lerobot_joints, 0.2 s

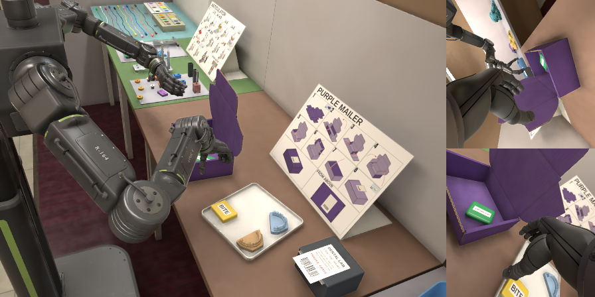R joints 38 56 -56 122 40 -62 36, 469 -166 117, 1 1 -100, 91 42 1, 71, tips 12 -3 104, 18 80 105, 3 81 106, -11 81 102, -24 81 89. L joints 56 73 -84 102 -11 36 -6, 497 216 170, 81 -48 -35, 51 86 0, 44, tips 13 -11 105, 18 -67 105, 3 -68 106, -11 -69 103, -23 -69 92. Torso joints 772. Base. Camera 134 -950 807, 34 73 -59, 92 -38 6
{"right_j1.pos": 37.8, "right_j2.pos": 55.6, "right_j3.pos": -56.3, "right_j4.pos": 121.7, "right_j5.pos": 39.8, "right_j6.pos": -61.9, "right_j7.pos": 36.3, "right_grip.pos": 88, "right_thumb_x.pos": 12.4, "right_thumb_y.pos": -2.6, "right_thumb_z.pos": 104.2, "right_index_x.pos": 18.0, "right_index_y.pos": 80.4, "right_index_z.pos": 105.3, "right_middle_x.pos": 3.0, "right_middle_y.pos": 80.8, "right_middle_z.pos": 105.6, "right_ring_x.pos": -10.6, "right_ring_y.pos": 81.4, "right_ring_z.pos": 102.1, "right_little_x.pos": -23.7, "right_little_y.pos": 81.4, "right_little_z.pos": 89.1, "left_j1.pos": 55.8, "left_j2.pos": 73.3, "left_j3.pos": -84.0, "left_j4.pos": 102.3, "left_j5.pos": -10.6, "left_j6.pos": 36.1, "left_j7.pos": -6.3, "left_grip.pos": 54, "left_thumb_x.pos": 12.8, "left_thumb_y.pos": -11.3, "left_thumb_z.pos": 104.5, "left_index_x.pos": 18.0, "left_index_y.pos": -67.4, "left_index_z.pos": 105.5, "left_middle_x.pos": 3.3, "left_middle_y.pos": -67.6, "left_middle_z.pos": 105.5, "left_ring_x.pos": -10.6, "left_ring_y.pos": -68.7, "left_ring_z.pos": 102.5, "left_little_x.pos": -22.8, "left_little_y.pos": -69.4, "left_little_z.pos": 91.6, "t1.pos": 772.1, "forward.pos": 0.0, "left.pos": 0.0, "turn_left.pos": 0.0}

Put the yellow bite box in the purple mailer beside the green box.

{"right_j1.pos": 33.5, "right_j2.pos": 64.5, "right_j3.pos": -53.4, "right_j4.pos": 120.1, "right_j5.pos": 40.4, "right_j6.pos": -56.4, "right_j7.pos": 40.4, "right_grip.pos": 88, "right_thumb_x.pos": 12.5, "right_thumb_y.pos": -2.6, "right_thumb_z.pos": 104.2, "right_index_x.pos": 17.9, "right_index_y.pos": 80.3, "right_index_z.pos": 105.3, "right_middle_x.pos": 3.0, "right_middle_y.pos": 81.0, "right_middle_z.pos": 105.6, "right_ring_x.pos": -10.6, "right_ring_y.pos": 81.6, "right_ring_z.pos": 102.1, "right_little_x.pos": -23.7, "right_little_y.pos": 81.7, "right_little_z.pos": 89.7, "left_j1.pos": 55.9, "left_j2.pos": 73.3, "left_j3.pos": -84.0, "left_j4.pos": 102.2, "left_j5.pos": -10.7, "left_j6.pos": 36.0, "left_j7.pos": -6.2, "left_grip.pos": 54, "left_thumb_x.pos": 12.8, "left_thumb_y.pos": -11.0, "left_thumb_z.pos": 104.5, "left_index_x.pos": 18.1, "left_index_y.pos": -67.5, "left_index_z.pos": 105.5, "left_middle_x.pos": 3.3, "left_middle_y.pos": -67.4, "left_middle_z.pos": 105.8, "left_ring_x.pos": -10.6, "left_ring_y.pos": -68.5, "left_ring_z.pos": 102.5, "left_little_x.pos": -22.8, "left_little_y.pos": -69.0, "left_little_z.pos": 92.0, "t1.pos": 771.9, "forward.pos": 0.0, "left.pos": 0.1, "turn_left.pos": 0.0}
